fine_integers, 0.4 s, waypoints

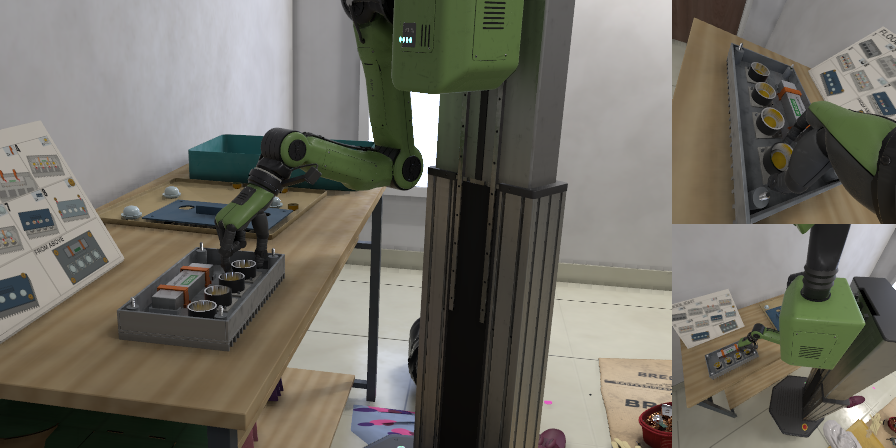R 388 -145 39, 0 0 -100, 100 3 0, 30, tips 15 16 125, 15 77 125, 7 45 64, -11 43 56. Base. Camera 1015 843 461, -62 -73 -28, -77 64 2
38756,-14500,3918,21872,22545,33,2992,1458,1600,12467,1465,7661,12539,662,4522,6352,-1066,4280,5583,0,0,0

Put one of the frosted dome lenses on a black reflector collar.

38741,-14512,5887,21860,22604,98,3048,1471,1626,12472,1466,7686,12541,663,4420,7303,-963,4107,6471,-1,0,9
